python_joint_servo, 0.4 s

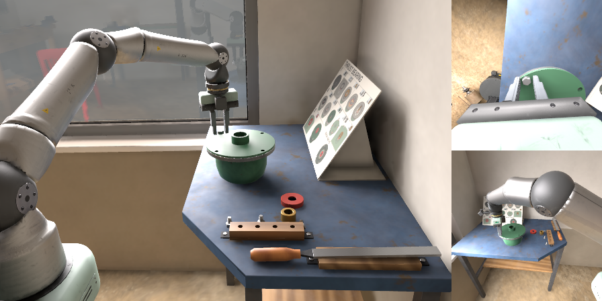R joints 5 60 -48 61 42 74 115, 636 -302 126, 0 0 -100, 30 -96 0, 26. Torso joints 519. Camera -461 -428 553, 91 9 -41, 8 -100 -5
arm.servo_j([0.087, 1.045, -0.835, 1.067, 0.725, 1.299, 2.015])
arm.gripper.move(0.026)
torso.move(0.519)

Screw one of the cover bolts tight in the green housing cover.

arm.servo_j([0.142, 1.003, -0.694, 1.065, 0.598, 1.259, 1.137])
